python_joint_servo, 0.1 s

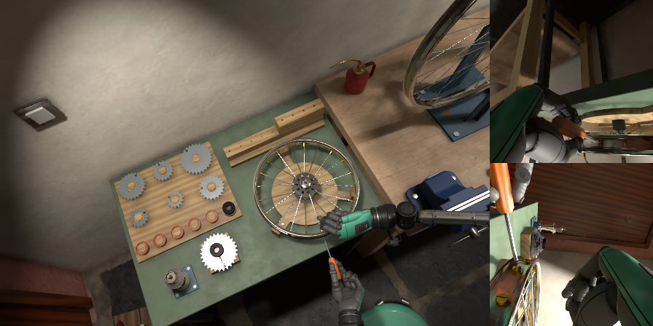R joints 54 48 -75 98 -12 9 14, 554 -23 148, 83 36 -42, -25 92 31, 0, tips 21 44 80, 18 48 124, 6 44 75, -10 40 66, -23 39 60. L joints 17 41 -65 115 -27 -33 -85, 433 15 54, 94 -29 16, 0 48 88, 11, tips 14 -32 124, 23 -58 125, 6 -58 125, -10 -43 56, -22 -41 51. Torso joints 331. Base. Camera 387 207 1181, 39 -13 -91, -54 -83 -11
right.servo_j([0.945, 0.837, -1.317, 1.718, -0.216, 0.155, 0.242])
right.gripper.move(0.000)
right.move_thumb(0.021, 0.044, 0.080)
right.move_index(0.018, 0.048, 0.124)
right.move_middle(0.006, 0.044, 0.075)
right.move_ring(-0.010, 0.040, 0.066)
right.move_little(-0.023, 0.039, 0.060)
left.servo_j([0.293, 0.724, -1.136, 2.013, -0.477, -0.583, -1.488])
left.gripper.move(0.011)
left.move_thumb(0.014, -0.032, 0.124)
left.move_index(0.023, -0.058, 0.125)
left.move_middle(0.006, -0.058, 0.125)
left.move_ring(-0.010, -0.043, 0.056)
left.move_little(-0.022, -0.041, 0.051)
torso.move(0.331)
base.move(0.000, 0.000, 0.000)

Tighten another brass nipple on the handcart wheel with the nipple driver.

right.servo_j([0.945, 0.838, -1.317, 1.719, -0.216, 0.153, 0.242])
right.move_index(0.017, 0.048, 0.124)
right.move_ring(-0.010, 0.040, 0.067)
left.servo_j([0.123, 0.713, -0.906, 1.925, -0.508, -0.100, -1.183])
left.gripper.move(0.000)
left.move_thumb(0.016, -0.052, 0.116)
left.move_index(0.021, -0.046, 0.120)
left.move_middle(0.006, -0.050, 0.121)
